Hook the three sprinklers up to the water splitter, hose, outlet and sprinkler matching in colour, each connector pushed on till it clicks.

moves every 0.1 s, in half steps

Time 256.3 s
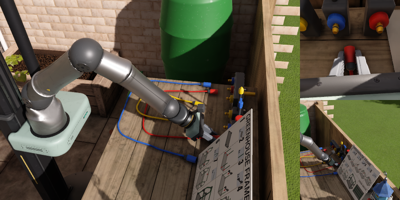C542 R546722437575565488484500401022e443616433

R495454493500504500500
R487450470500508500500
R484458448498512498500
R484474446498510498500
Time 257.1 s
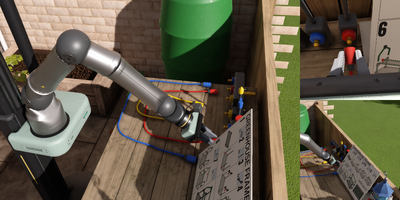C542 R542711425575563481475500403022e436609433

hold
hold
hold
R494506503501500508500
R485512506504500517500
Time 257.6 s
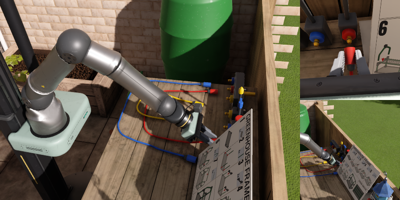C542 R541712425573565481475500403022e436609435

R477516509505500523500
R473520511507500525500
R477516511505500523500
R481516508504500519500
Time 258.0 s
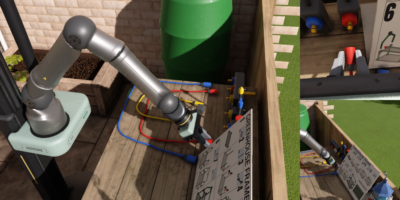C542 R536716427561578485476500403022e439606451

R489518505503500512500
R494524501501500506500
R496526500
R498522500500500500512
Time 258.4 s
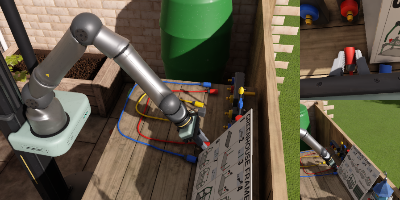C542 R535721428557581486476500403022e442608455

R500512500
hold
hold
hold
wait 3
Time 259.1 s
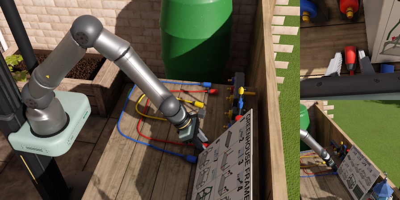C542 R535722428557581486476500403034e442608454

R498488500
R494466501
R487444505500500498500
R485428504497500492500
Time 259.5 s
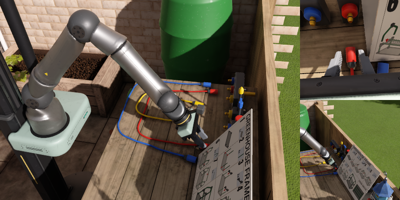C542 R533715429557581486476500403034e438605458

R484444502495500487500
R486472502496500483500
R492490499496500483500
R494486499496500483524
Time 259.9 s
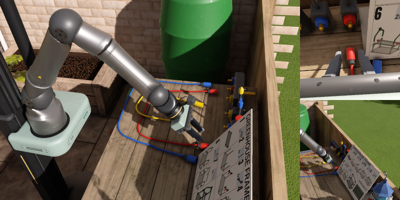C542 R530707429566573483475500403034e428599445

R493488505496500483500
R494490503498500486500
R498494502499500490500
hold
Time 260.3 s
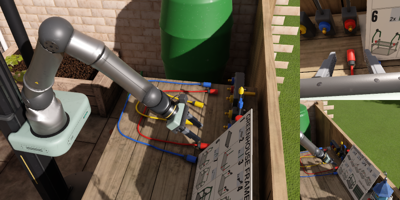C542 R529705429573565481475500403058e425600435

hold
hold
R510524499500500502482
R519548496
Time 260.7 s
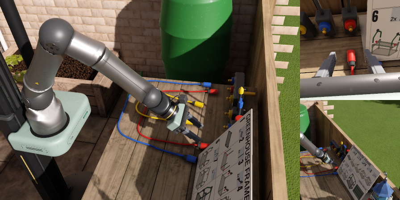C542 R530707429573566481475500403052e426602434

R525566493
R523568493
R517552496
R506532499
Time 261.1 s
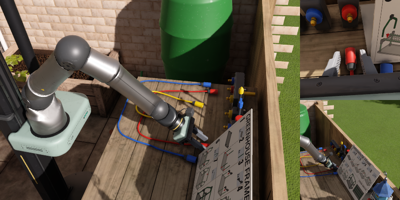C542 R535720428573566481475500403040e436612428

R502512498500498498500
R500504500
R500500500500500500500
R500500502500500500460
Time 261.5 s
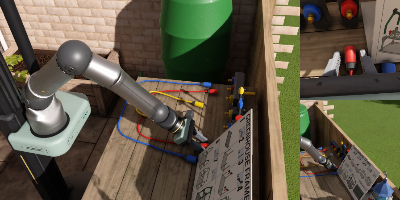C542 R535722428573565482476500403040e436614426

R500500500
hold
hold
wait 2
R502482500
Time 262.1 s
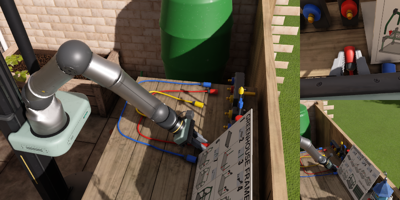C542 R535722428573565482476500403022e436614426

R504462498
R515452494500500498500
R527454489498502498500
R532470488498502498500
